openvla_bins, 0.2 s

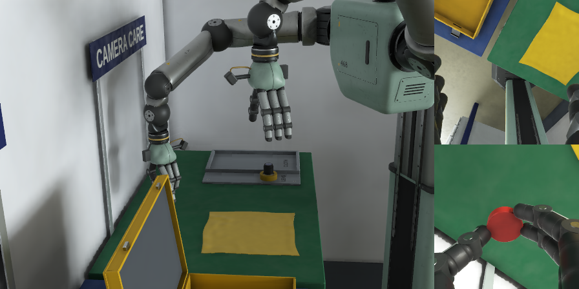R -162 130 1746, 4 95 32, 68 21 -71, 29, tips 0 -25 144, 23 16 146, 0 22 146, -23 79 145. L 109 -47 1338, 3 95 33, -32 -30 90, 126, tips 0 76 145, 23 -74 147, 0 -74 147, -23 -74 147. Base. Camera 792, -2 -95 -32

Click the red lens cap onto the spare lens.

129 127 129 128 128 128 29 128 128 128 128 128 128 128 128 128 128 128 128 129 127 129 128 128 128 255 128 128 128 128 128 128 128 128 128 128 128 128 110 139 109
